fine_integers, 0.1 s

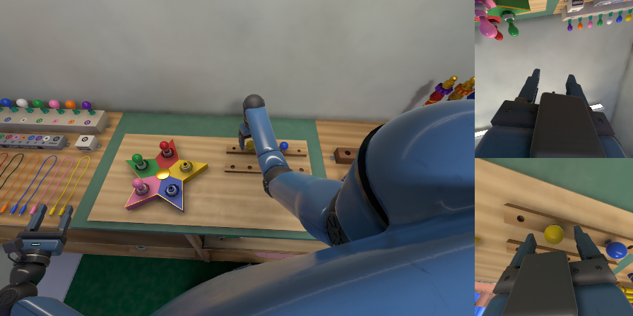R 587 -374 854, 0 0 -100, -8 -100 0, 78. L 548 321 1006, 92 -37 -10, 38 86 33, 54. Base. Camera 92 -34 1617, 49 -27 -83, -48 -88 0
58722,-37352,85370,31373,-1185,-45,7792,54782,32139,100559,5933,15669,-303,5428,0,0,0

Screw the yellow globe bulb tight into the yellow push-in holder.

58731,-37348,84063,31343,-1204,-21,3792,54802,32118,100563,5935,15669,-301,5428,-7,-14,-3
